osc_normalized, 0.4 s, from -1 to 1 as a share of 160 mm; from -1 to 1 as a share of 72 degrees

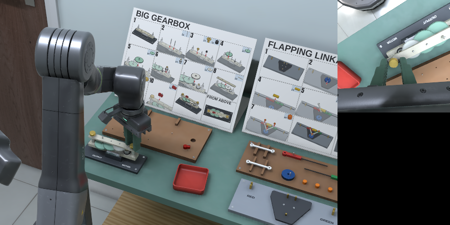R 501 31 82, 0 0 -100, 41 91 0, 24. Base. Camera -545 -489 1195, 71 28 -65, 38 -92 2

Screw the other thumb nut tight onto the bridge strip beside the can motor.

[-0.002, 0.002, -0.001, -0.004, 0.003, 0.694, 0.57, 0.000, 0.000, 0.000]
